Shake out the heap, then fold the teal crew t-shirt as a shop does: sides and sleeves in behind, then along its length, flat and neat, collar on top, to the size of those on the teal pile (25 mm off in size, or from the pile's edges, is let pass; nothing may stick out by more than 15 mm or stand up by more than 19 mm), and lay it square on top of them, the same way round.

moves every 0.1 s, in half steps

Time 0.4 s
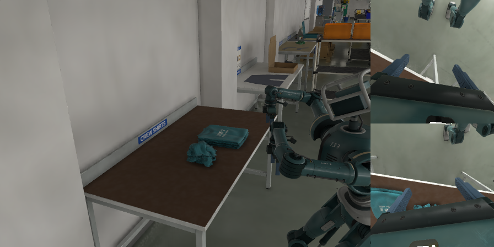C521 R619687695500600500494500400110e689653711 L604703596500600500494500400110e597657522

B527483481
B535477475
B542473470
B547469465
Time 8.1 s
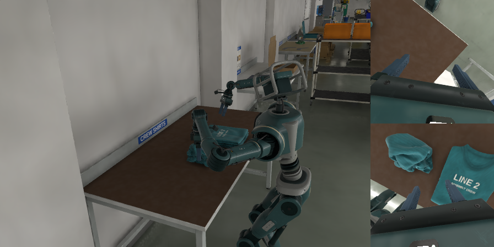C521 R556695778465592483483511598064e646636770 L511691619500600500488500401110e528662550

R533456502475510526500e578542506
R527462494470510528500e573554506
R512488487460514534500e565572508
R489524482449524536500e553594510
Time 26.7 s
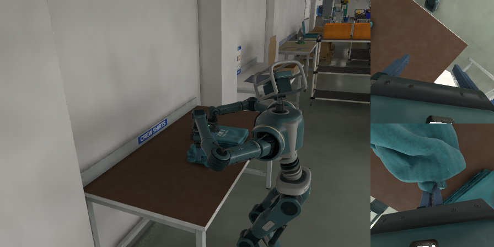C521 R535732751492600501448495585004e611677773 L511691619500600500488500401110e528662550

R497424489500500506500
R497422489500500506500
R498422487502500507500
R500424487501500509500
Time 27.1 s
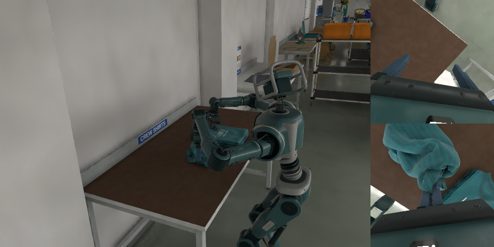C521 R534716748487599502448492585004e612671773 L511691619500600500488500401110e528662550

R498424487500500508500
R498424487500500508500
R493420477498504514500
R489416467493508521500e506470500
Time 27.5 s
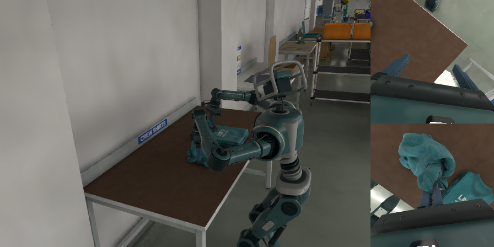C521 R533699744478598500451489586004e612665773 L511691619500600500488500401110e528662550

R487416462492510527500e510472501
R487414462492510527500e508476500
R487414460492510527500e501472496
R485416460490510526500
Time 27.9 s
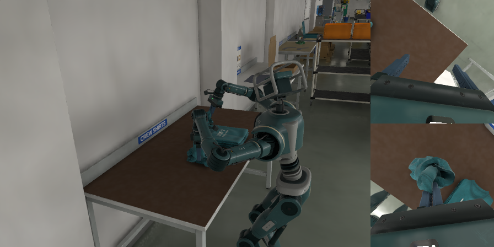C521 R530680736459591497460485591004e613659773 L511691619500600500488500401110e528662550

R487414460490510526500
R487414462492510527500
R487414462492510527500
R487414462492510527500
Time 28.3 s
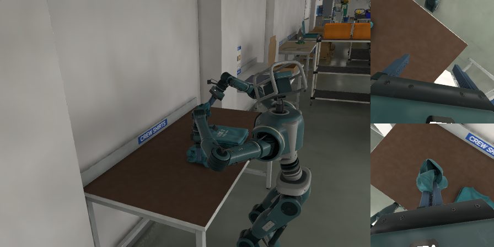C521 R527662728442581495470485594004e612654772 L511691619500600500488500401110e528662550

R487412462489510528500
R489410463489510528500
R489412463492510527500
R488412465492508527500
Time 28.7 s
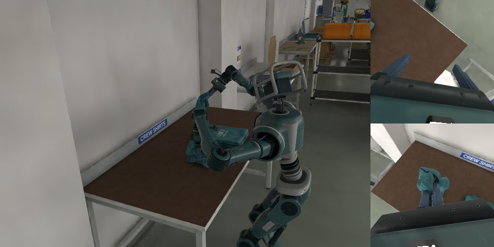C521 R525643720427568495480486597004e609647769 L511691619500600500488500401110e528662550

R489412467490506524500
R492410472488502524500e495468484
R494408473488500524500e497468484
R493408475488500524500
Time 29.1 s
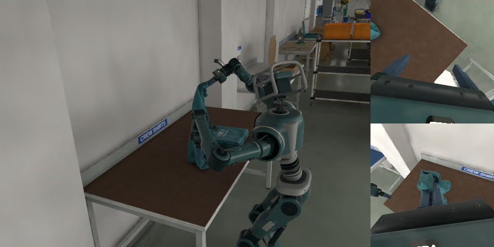C521 R523623714416554491484491598004e607640765 L511691619500600500488500401110e528662550

R493408475486500523500
R493408475486500523500
R494406473488500524500
R494408473488502524500
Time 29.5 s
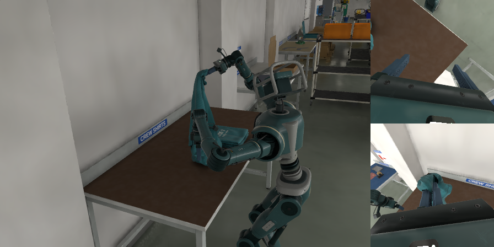C521 R521604709409539487485498599005e605634760 L511691619500600500488500401110e528662550

R495408475488502524500
R495408477488500524500
R495406475488500524500
R495406475486500523500
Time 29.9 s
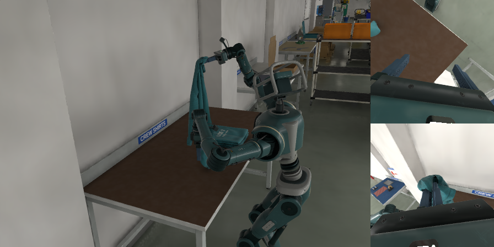C521 R520586704404524485486503599004e602628754 L511691619500600500488500401110e528662550

R496408474486500523500
R497412476488500524500
R498444485
R499480496498502506500
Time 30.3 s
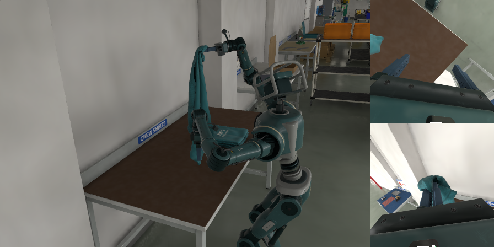C521 R519570699402510484485508599004e601622748 L511691619500600500488500401110e528662550

hold
R500500500499500502500
R500500500
hold
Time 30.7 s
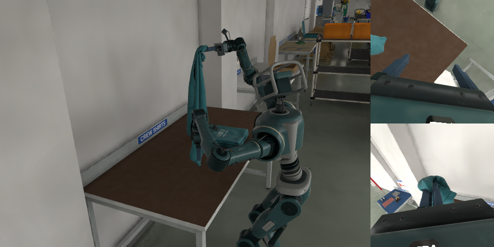C521 R519570699402509485485508599004e601622748 L511691619500600500488500401110e528662550

hold
hold
hold
hold
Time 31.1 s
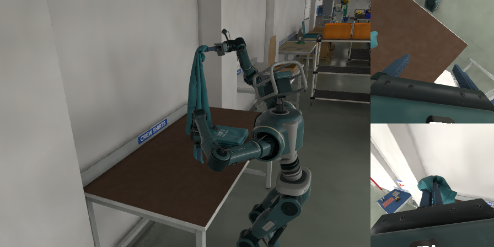C521 R519570700402509485485508599004e601622748 L511691619500600500488500401110e528662550

hold
hold
hold
hold
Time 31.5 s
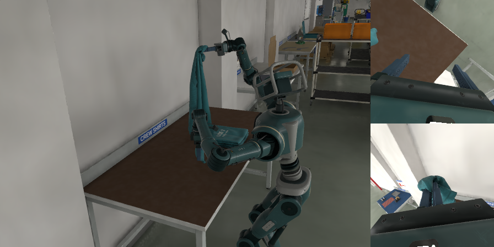C521 R519570700402509485485508599004e601622748 L511691619500600500488500401110e528662550

hold
hold
hold
hold
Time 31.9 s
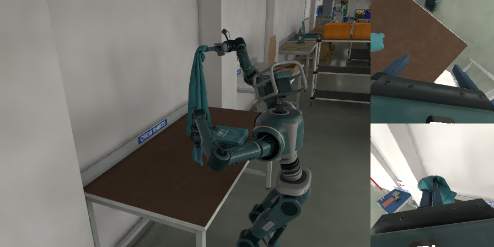C521 R519570700402509485485508599004e601622748 L511691619500600500488500401110e528662550

hold
hold
hold
hold
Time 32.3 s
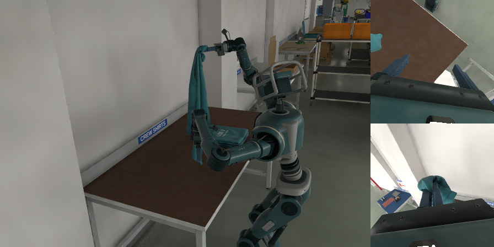C521 R519570700402509485485508599004e601622748 L511691619500600500488500401110e528662550

hold
hold
hold
hold
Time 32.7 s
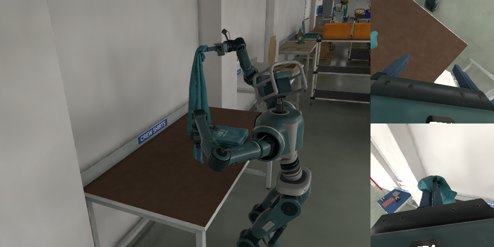C521 R519570700402509485485508599004e601622748 L511691619500600500488500401110e528662550

hold
hold
hold
hold
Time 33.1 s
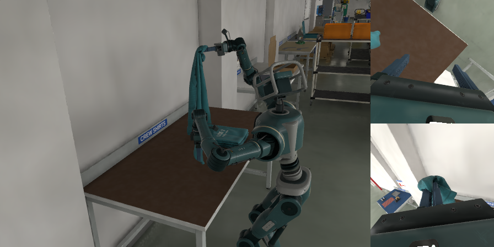C521 R519570700402509485485508599004e601622748 L511691619500600500488500401110e528662550

hold
hold
hold
hold
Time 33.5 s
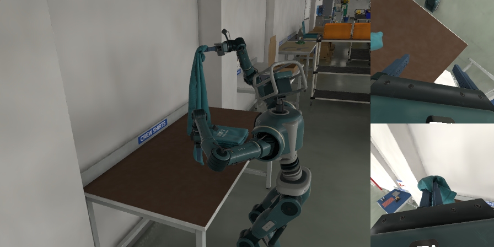C521 R519570700402509485485508599004e601622748 L511691619500600500488500401110e528662550

hold
hold
hold
hold
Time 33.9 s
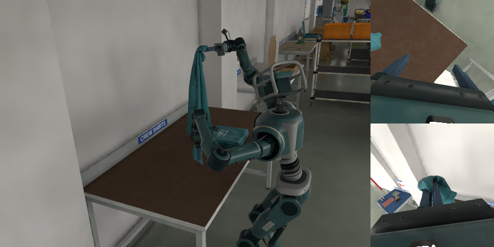C521 R519570700402509485485508599004e601622748 L511691619500600500488500401110e528662550

hold
hold
hold
hold
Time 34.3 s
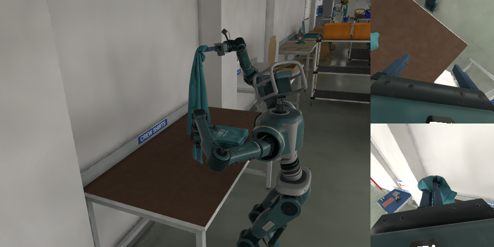C521 R519570700402509485485508599004e601622748 L511691619500600500488500401110e528662550

hold
hold
hold
hold
hold
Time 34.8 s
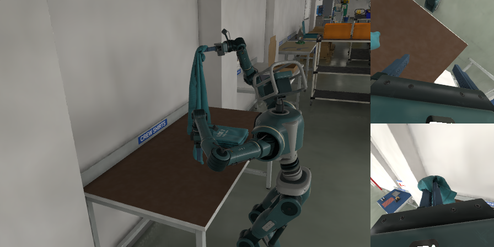C521 R519570700402509485485508599004e601622748 L511691619500600500488500401110e528662550

hold
hold
hold
hold
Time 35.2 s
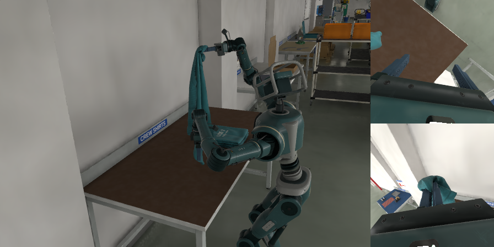C521 R519570700402509485485508599004e601622748 L511691619500600500488500401110e528662550

hold
hold
hold
L494494511506492487497
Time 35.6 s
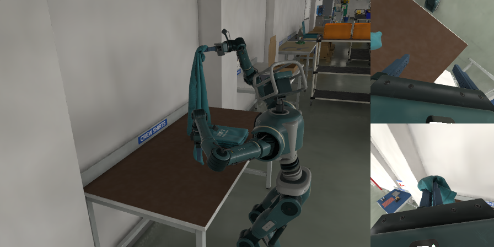C521 R519570700402509485485508599004e601622748 L511691619500600500489500401110e528662550

L491486522512484476494
L488484530515482471500
R500500500 L488484530517482472500
L489484528517482472500
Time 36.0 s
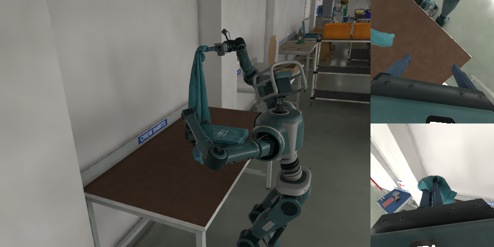C521 R519570700402509485485508599004e601622748 L508688625520597513504513401104e526662554

L489484528515482473495
L488484530515482473500
L488482530515482473497
L487480527515482471500
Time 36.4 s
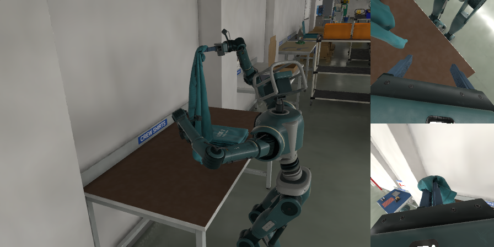C521 R519570700402509485486508599004e601622748 L506684632537589527520521404096e523663557

L487480527515482471497
L487482529515482473500
L487482529517482474497
L487480529517482474500
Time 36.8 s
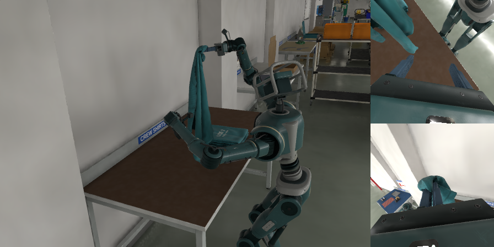C521 R519570700402509485486508599004e601622748 L503680638549576542538525411090e521665560

L487480529515482473497
L484480531515480471500
L485480529515480471497
L485480529515482473500e499504504
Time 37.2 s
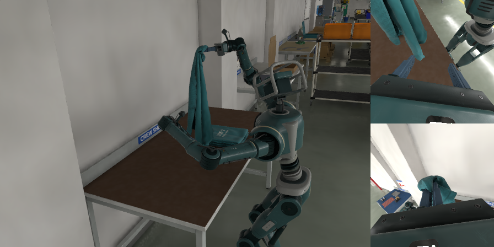C521 R519570700402509485485508599004e601622748 L500675644556559557555525420084e520667563

L485478529515482473497
L483478528515482471500
L483480528517482472500
L483480528517482474500
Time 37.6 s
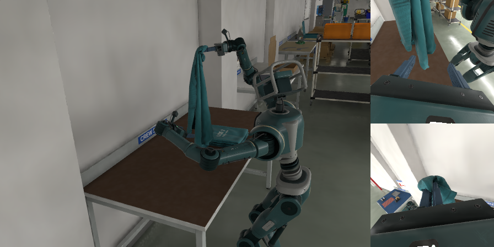C521 R519570700402509485485508599004e601622748 L496671650558540571570520431081e519669564

L483478528515482473495
L481476528515482473500
L479476527515482471497
L479478527515482471500
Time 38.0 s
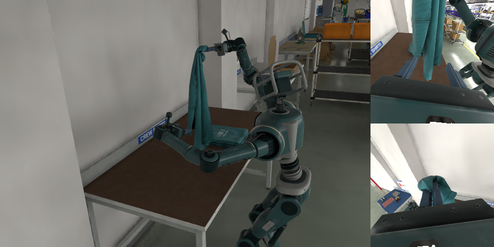C521 R519570700402509485485508599004e601622748 L492666656554520582581511443073e519672565

L481480528517482474497
L481478528517480474500
L480480523514482475500
L487488515509488484500
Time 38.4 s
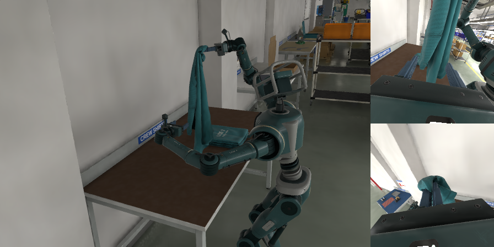C521 R519570700402509485485508599004e601622748 L487662661545501589589501455070e519676565

L496496505
L500498500501500498500
hold
hold
hold
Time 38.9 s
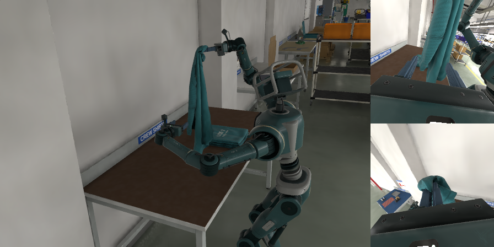C521 R519570700402509485485508599004e601622748 L487662662545500589589500455070e519676565

hold
L502500501
hold
L503500499
hold
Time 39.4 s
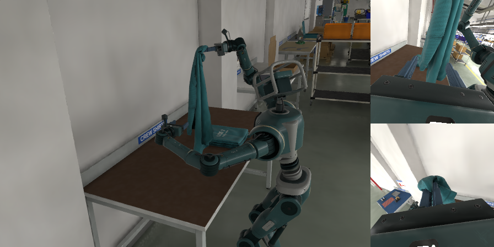C521 R519570700402509485485508599004e601622748 L488662662545500589589500455070e519676565

hold
hold
L510486522500500500494
L522470543500500500489
L530462551
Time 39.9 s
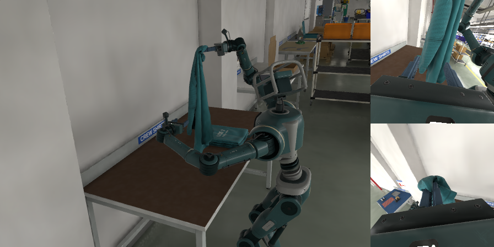C521 R519570699402509485485508599004e601622748 L490659666545500589589500455059e518676566

L530462551500500500495e490482520
L528464551e489476522
L530462551500500500494e490480524
L530462551
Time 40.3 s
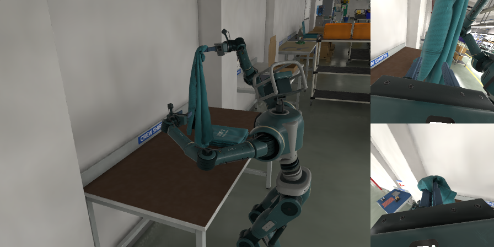C521 R519570700402509485485508599004e601622748 L496651677545500589589500455048e516672571

L529468549
L521480540
L514492529
L511500524
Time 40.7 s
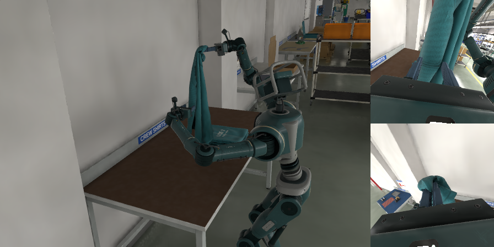C521 R519570700402509485485508599004e601622748 L501646686545500589589500455048e515670576

L512500523
L513500525
L513500525
L513500525
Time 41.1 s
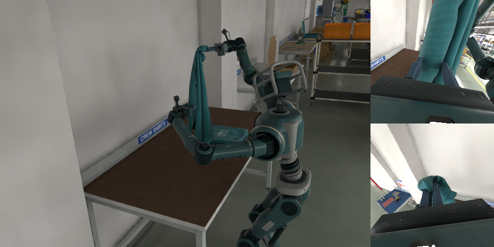C521 R519570700402509485486508599004e601622748 L504646691545500589589500455048e514669579

L512500523
L508500515
hold
hold
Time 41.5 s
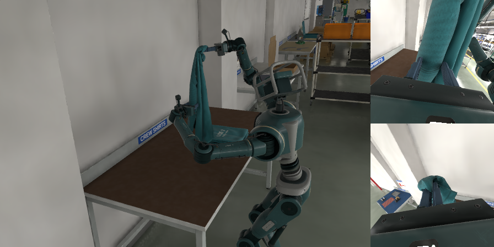C521 R519570700402509485485508599004e601622748 L505646694545500589589500455048e513669581

hold
hold
hold
hold
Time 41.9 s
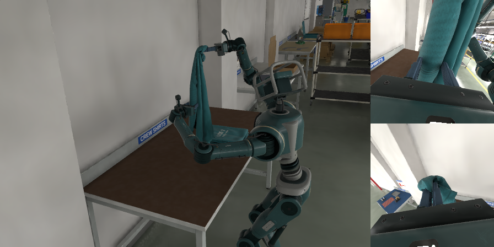C521 R519570700402509485485508599004e601622748 L505646694545500589589500455048e513669581

hold
hold
hold
hold
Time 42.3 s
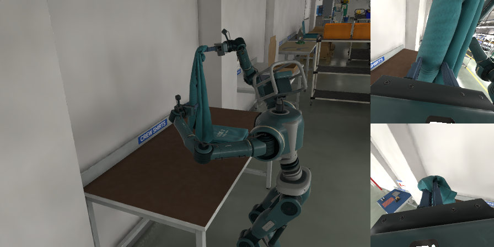C521 R519570700402509485485508599004e601622748 L505646694545500589589500455048e513669581

hold
hold
hold
hold
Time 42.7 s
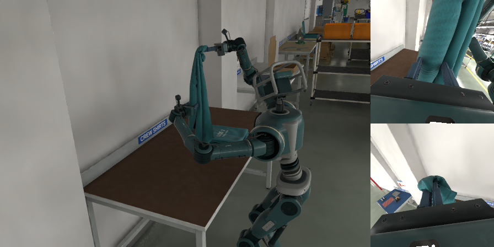C521 R519570700402509485485508599004e601622748 L505646694545500589589500455048e513669581

hold
hold
hold
hold
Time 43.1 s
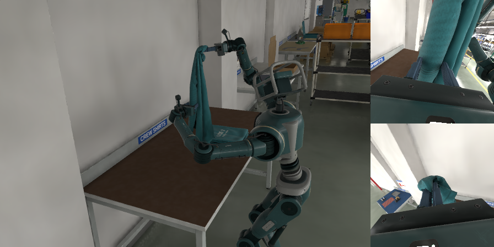C521 R519570700402509485485508599004e601622748 L505646694545500589589500455048e513669581

hold
hold
hold
hold
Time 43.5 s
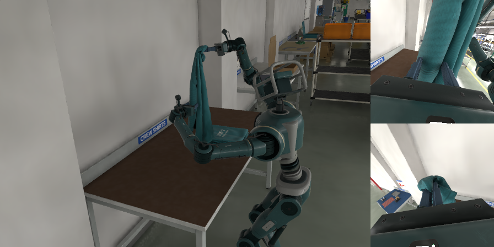C521 R519570700402509485485508599004e601622748 L505646694545500589589500455048e513669581

hold
hold
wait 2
L502500501500500500507
L504500501500500500514
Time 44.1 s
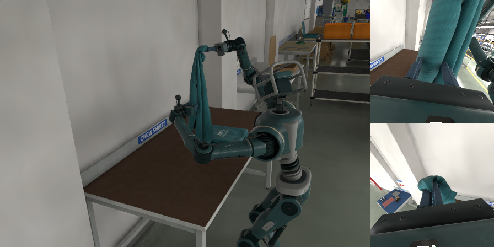C521 R519570700402509485485508599004e601622748 L505646694545500589589500455052e513669581

L506500502
L505500504
L506500508
L507500513
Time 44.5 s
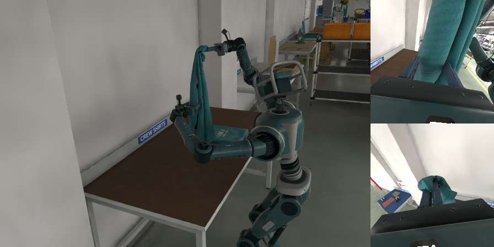C521 R519570700402509485485508599004e601622748 L507646696545500589589500455062e513669582

L508500515
L508500515
L508500513
L507500513
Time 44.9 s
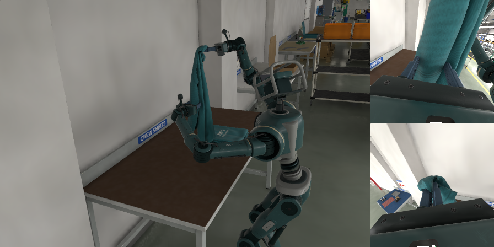C521 R519570700402509485485508599004e601622748 L508646699545500589589500455062e513669584

hold
hold
hold
hold
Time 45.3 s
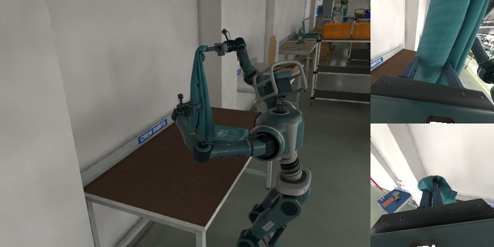C521 R519570700402509485485508599004e601622748 L509646699545500589589500455062e513669584

hold
hold
hold
hold
